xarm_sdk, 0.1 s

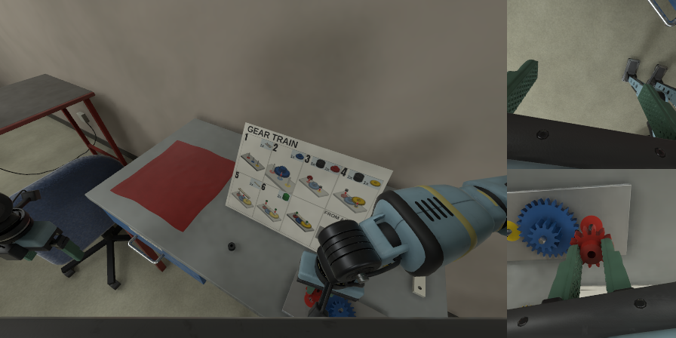R 258 -144 902, 0 0 -100, 32 95 0, 22. L 334 494 909, -1 0 -100, 0 -100 0, 110. Base. Head 0 45. Camera 116 0 1429, 71 0 -71, 0 -100 0
right.set_servo_cartesian([258.1, -144.2, 901.9, -180.0, 0.0, 161.4])
right.set_gripper_position(174)
left.set_servo_cartesian([333.7, 493.7, 909.4, -179.8, 0.3, 0.0])
left.set_gripper_position(850)
base.move(0.0, 0.0, 0.0)
head.move(0.1, 45.1)

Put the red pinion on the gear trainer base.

right.set_servo_cartesian([259.1, -145.2, 895.9, -180.0, 0.0, 161.9])
right.set_gripper_position(0)
left.set_servo_cartesian([333.7, 493.5, 909.5, -179.8, 0.3, 0.0])
base.move(-0.1, 0.0, 0.0)
